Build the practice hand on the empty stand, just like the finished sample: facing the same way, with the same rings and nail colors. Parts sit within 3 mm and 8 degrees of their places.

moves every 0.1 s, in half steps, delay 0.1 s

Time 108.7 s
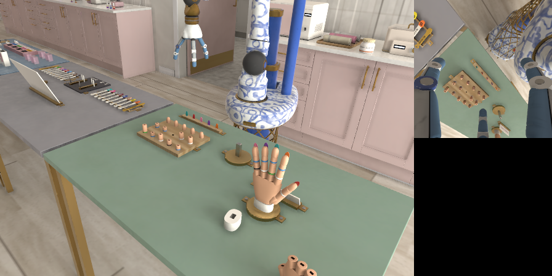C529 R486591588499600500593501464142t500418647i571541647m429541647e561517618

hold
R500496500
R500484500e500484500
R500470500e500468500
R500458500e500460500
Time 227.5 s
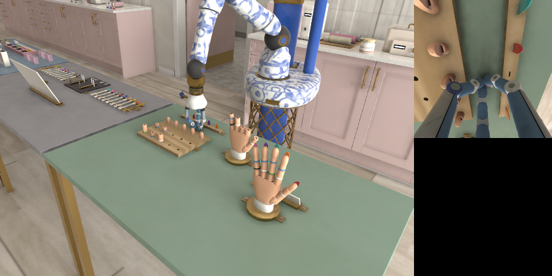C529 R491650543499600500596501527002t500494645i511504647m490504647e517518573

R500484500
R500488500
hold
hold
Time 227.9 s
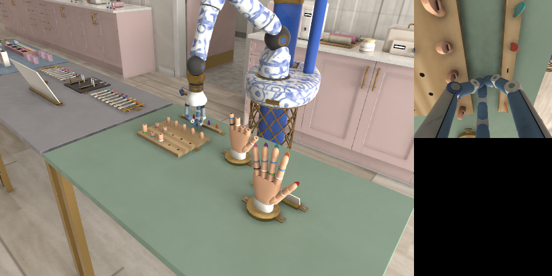C529 R491648543499600500596501527002t500494645i511504647m490504647e518516574

hold
R500490500500504500500
R500480500500506500500
R500470500500512500500
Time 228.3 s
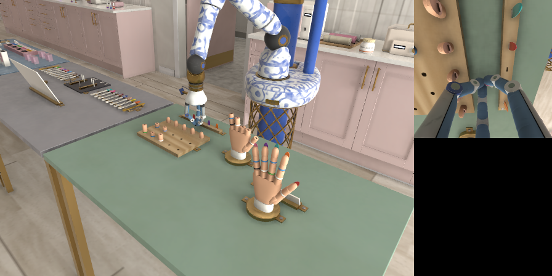C529 R491645543499600500597501523002t500494645i511504647m490504647e519515575

R499466498500520500500
R498470494500532500500
R496476490500540500500
R495482489500546500500
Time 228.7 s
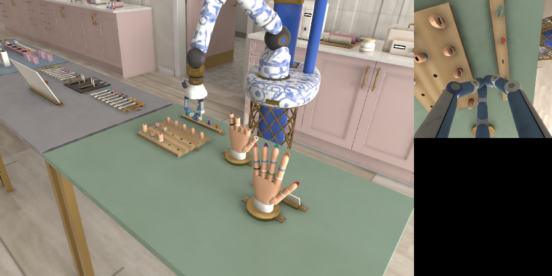C529 R491639542499600500600501498002t500494645i511504647m490504647e523511575

R495486489502552499500
R497488488502554499500
R495490489500554500500
R495494489501554502500
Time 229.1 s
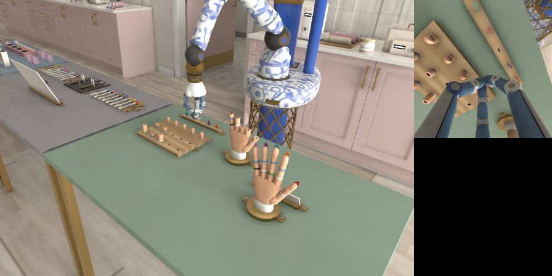C529 R490636539499600500591501458002t500494645i511504647m490504647e526509571

R497496488501554502500
R496496486500554500500
R494496487500554500500
R495496489502554499500
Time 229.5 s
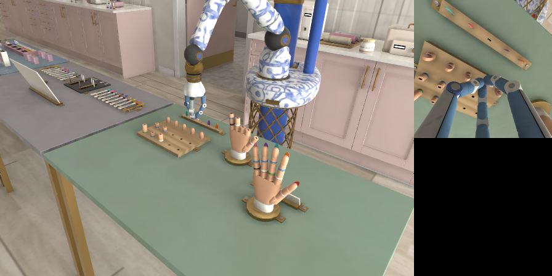C529 R489636536499600500566501425002t500494645i511504647m490504647e528509567

R497496488502554499500
R496496486503554501500
R496498486503554501500
R496498486502554499500
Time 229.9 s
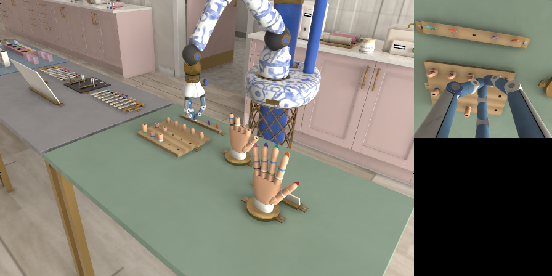C529 R488635533500600502529501404002t500494645i511504647m490504647e530510562

R494498487502554499500
R494496487502554499500
R495496484503554501500
R496498486503554501500
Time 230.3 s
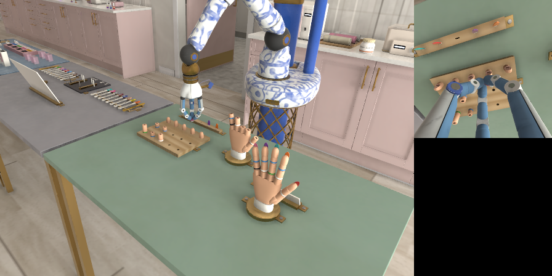C529 R487634531502600502493502400002t500494645i511504647m490504647e532512557

R495498484502554499500
R495498484503554498500
R495498484503554498500
R496498486503554498500
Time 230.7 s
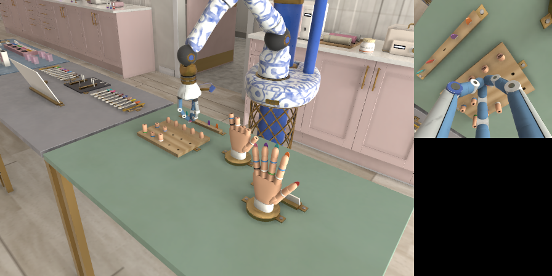C529 R486634527505600503449505414002t500494645i511504647m490504647e533514552

R494498487503554498500
R492498484503554498500
R495500484502554496500
R495500484501554494500
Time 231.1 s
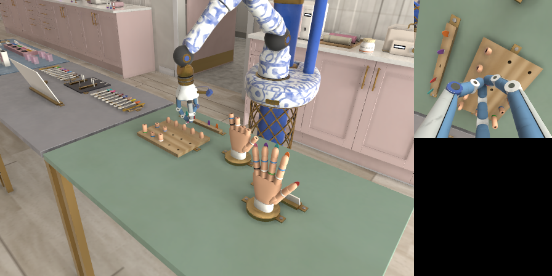C529 R485634524508600503422508438002t500494645i511504647m490504647e534517548

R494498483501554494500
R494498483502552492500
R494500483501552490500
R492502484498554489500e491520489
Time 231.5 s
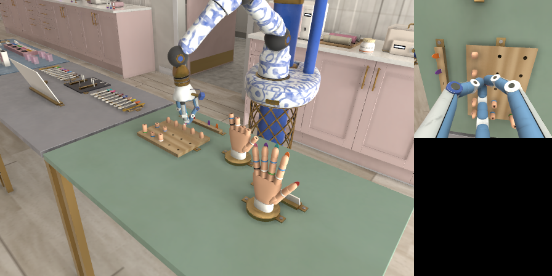C529 R484633519516599498403515479002t500494645i511504647m490504647e532521546

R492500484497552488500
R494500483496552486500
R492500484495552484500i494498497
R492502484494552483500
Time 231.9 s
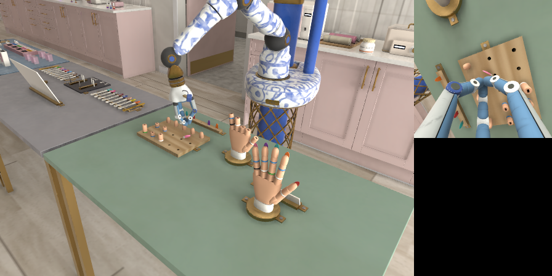C529 R483633516523597489404525513000t500494645i508504646m493504646e529525545

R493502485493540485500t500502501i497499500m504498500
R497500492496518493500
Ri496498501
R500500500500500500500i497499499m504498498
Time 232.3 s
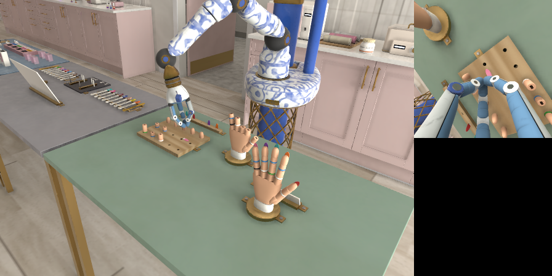C529 R482634514527595482410531529000t500494647i508504648m492504648e526527546

R500500500t500505498i494497497m507496496
Ri493497496
Rm507496496
R500502500501502502500t500502498i496498497m505497497
R500504500504506502500t500494499i502501498m498501498
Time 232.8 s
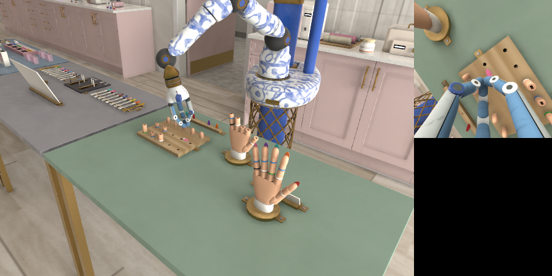C529 R482634514526595482410531530000t500494647i507505647m493504648e527527546

R502506499505510504500t500488500i508504499m492504499
R503510498506514506500t500487500i509505500m491505499
R502512496510518508500
R504512495511520510500
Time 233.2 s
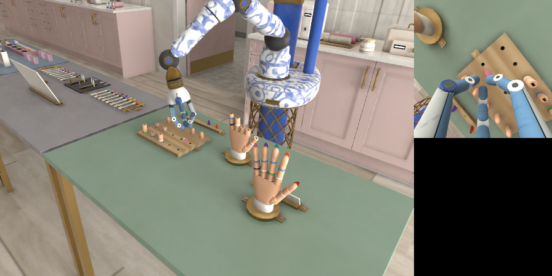C529 R483636513520597485413524543020t500481647i516509647m485509646e529526543

R505514497511522510500t500499500
R502514496511522510500
R502514496511520510500
R504514495511520510500
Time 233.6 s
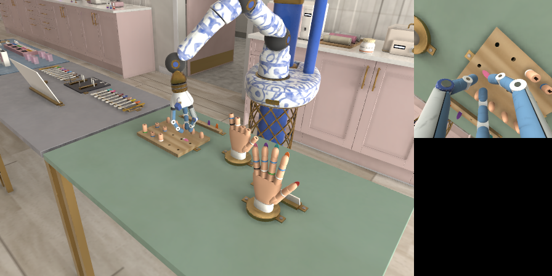C529 R483640512511599490420515558022t500480647i517510647m484509646e534527539

R504514495511522510500
R504514495511522510500
R504512495510520508500
R502512496510518508500
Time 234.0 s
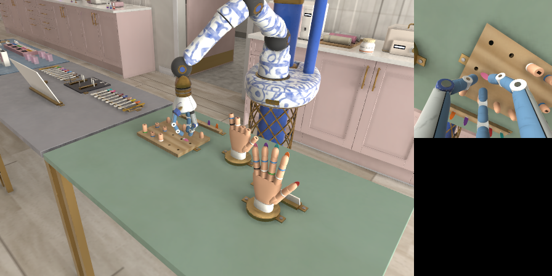C529 R484643511504600496430505571022t500480647i517510647m484509646e540529533

R501508497507514507500
R502506496505510504500
R502504499502506503500
hold
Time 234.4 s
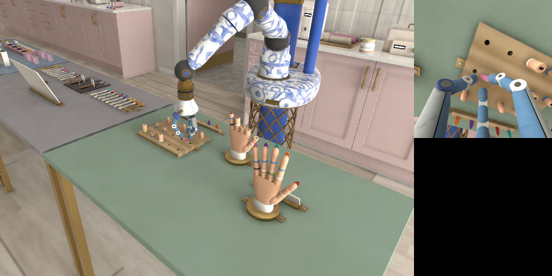C529 R484644511500600499435501576022t500480647i517510647m484509646e543531531

hold
hold
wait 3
R500508500499500498500
R500516500498498497500
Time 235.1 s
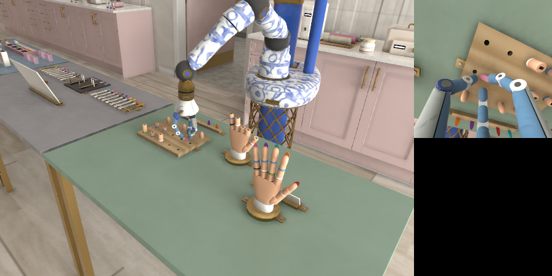C529 R484645511501600499435501576022t500480647i517510647m484509646e542531531

R500520500498498497500
R500518500496500498500
R500512500
hold
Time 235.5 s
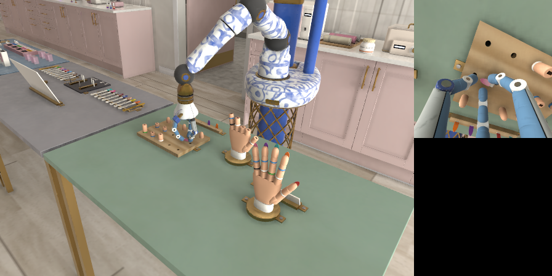C529 R484649510503600497434504575022t500480647i517510647m484509646e540533531

hold
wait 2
R501502502
hold
R502502499
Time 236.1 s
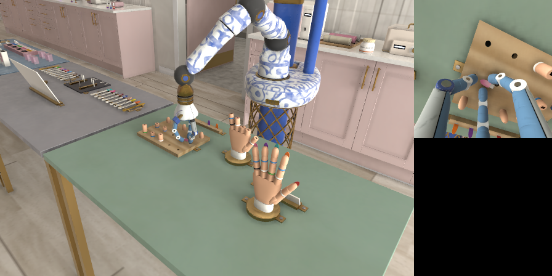C529 R484649511502600497434504575022t500480647i517509647m484509646e540533531

hold
hold
R500502500
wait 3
Rt500505500i496497500m504498500
hold
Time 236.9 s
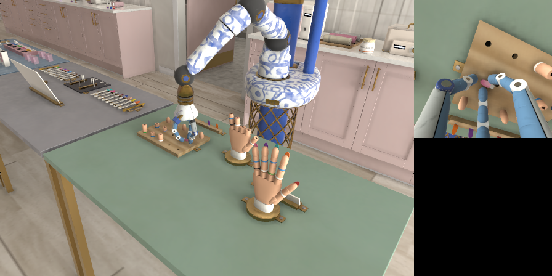C529 R484649510502600497434504575021t500481647i516510647m484509646e540533531

Rt500505500
Rt500505500i496497500m504498500
Rt500505500i496498500m504498500
Rt500505500i496498500m504498500
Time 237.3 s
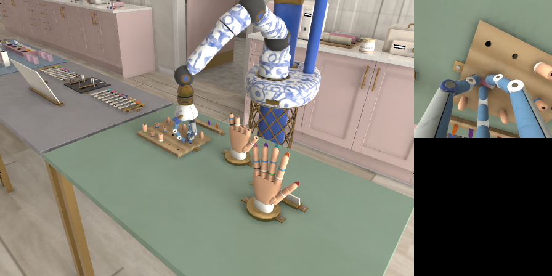C529 R484649510502600497434504575009t500488647i511506647m489507646e540533531

Rt500505500i496498500m500499500
Rt500505500i495498500m499500500
Rt500505500i496498500
Ri495497500
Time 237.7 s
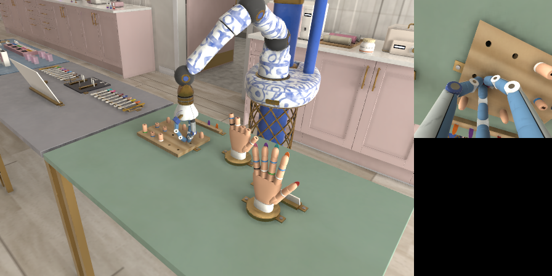C529 R484649510502600497434504575004t500493647i509505647m489506647e540533531

R501504502t500503498i497498498m503499499
Rt500505497i494496496m507497497
hold
Ri493496496m506497497
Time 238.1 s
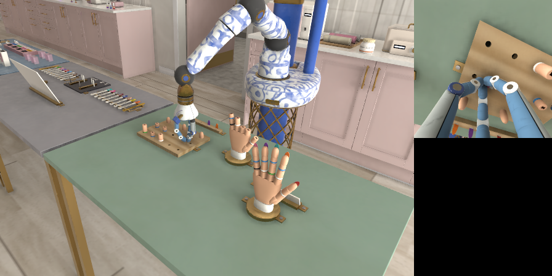C529 R484649510502600497434504575001t500495646i508504647m490505646e540533531

hold
hold
R500500500
R500496500
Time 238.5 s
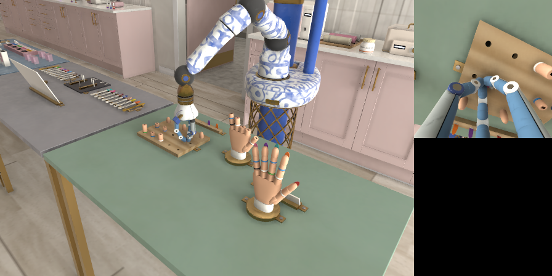C529 R484649510502600497434504575001t500495646i508504647m490505646e540533531

R500490500
R500486500t500504498
R500484500
R500486500
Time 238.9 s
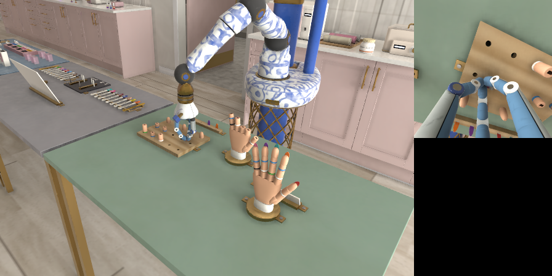C529 R484647510503600497434504575001t500495646i508505647m491504646e541531531

R500490500
hold
hold
Rt500503499i495497498m504499499
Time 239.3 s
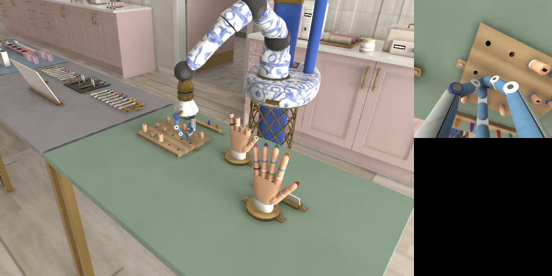C529 R484645510503600497434504575001t500495646i508505647m491504646e541530532

hold
Rt500503498i495497497
hold
hold
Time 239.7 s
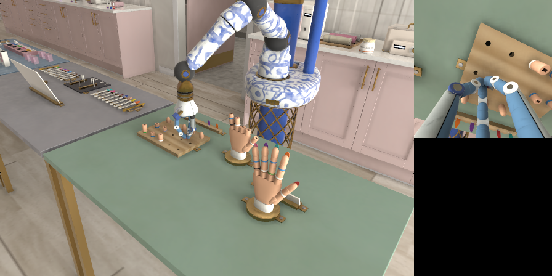C529 R484645510503600497434504575001t500495647i508505647m491505646e541530532

hold
hold
R500500500497500499500
R499498498493502497500
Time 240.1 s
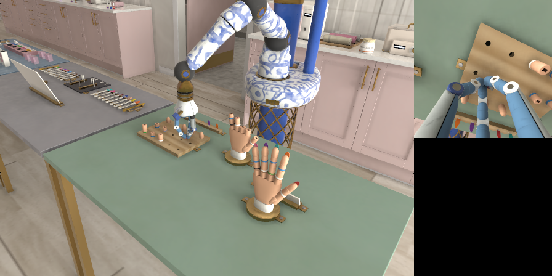C529 R484645510503600496434505575001t500495646i508505647m491505646e541530532

R497496495488504496500
R496496493482508495500
R495496492476510492500
R494494490470510490500
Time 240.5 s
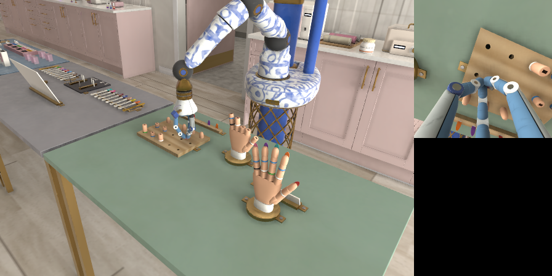C529 R484644509506599486438515577001t500495646i508505647m491505646e535528537

R494494490467512490500
R494494490467512490500
R492496488466512488500
R492498488466512488500
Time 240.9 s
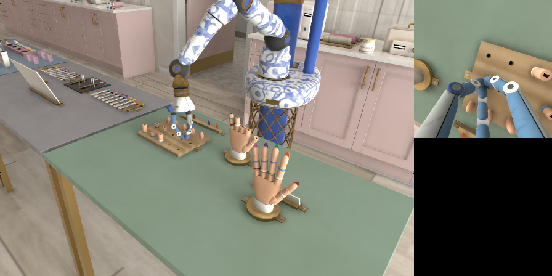C529 R482643505512591459447540575001t500495646i508505647m491505646e526526548

R492500488467512490500
R492500488467512490500
R494500487466512488500
R492500488466512488500
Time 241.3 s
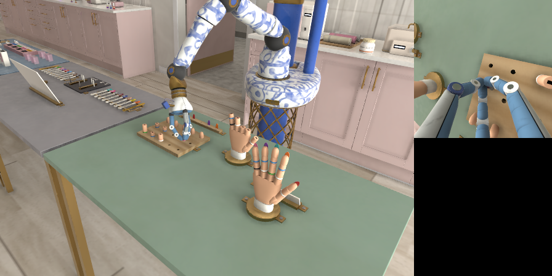C529 R481642502514577438458561567001t500495646i508505647m491505646e516529557

R494500487466512488500
R494502487467512490500
R494504487467512490500
R494504487467512490500
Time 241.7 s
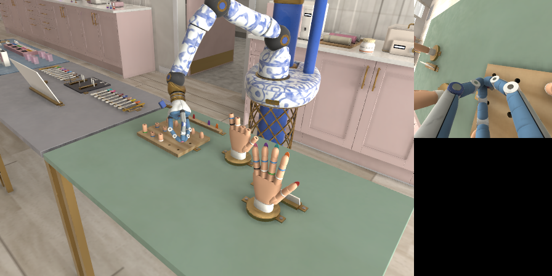C529 R479642499514561422468577555001t500495646i508505647m491505646e508537565

R494506487467512490500
R494506487467512490500
R495506489473510491500
R496504490480508494500
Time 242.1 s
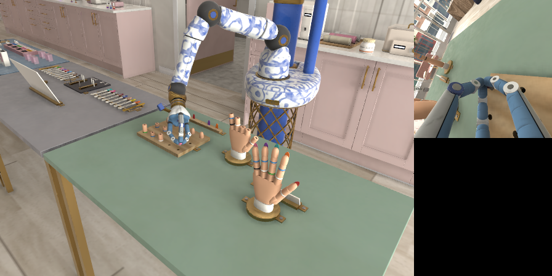C529 R478642495510540409478590537001t500495646i508505647m491505646e502547571

R498504494485506495500
R498502497491504496500
R499500498
hold
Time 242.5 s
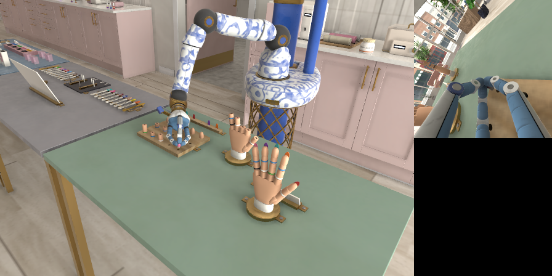C529 R477642494508531405482594529001t500495646i508505647m491505646e500551573

hold
hold
hold
R499504503497504495500e501504497
R498506504493510493500
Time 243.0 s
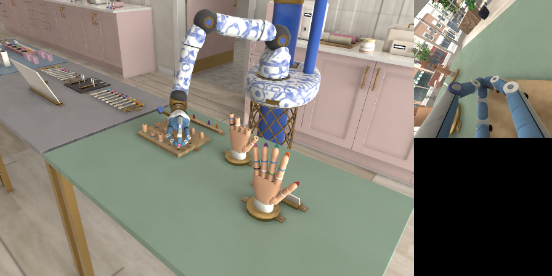C529 R477643494507529405485595528001t500495646i508505647m491505646e500552573

R498508504493510493500
R496508505496508493500
R498506501
R500502500499502498500
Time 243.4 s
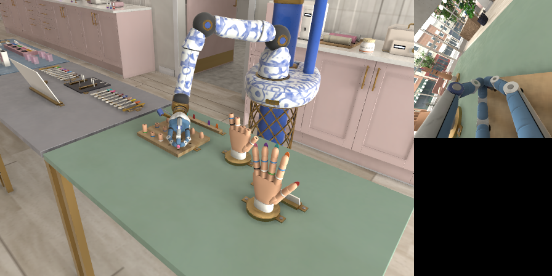C529 R476644495503526403490596525001t500495646i508505647m491505646e499554574

R500500500
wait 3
R498500501
R498502501498500501500
R500502500
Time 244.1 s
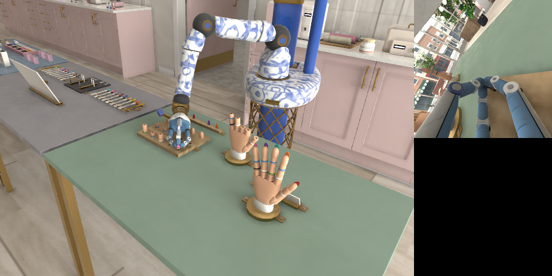C529 R476645495503525403490596525001t500495646i508505647m491505646e499555574

R500502500
hold
R500502500
R500502500
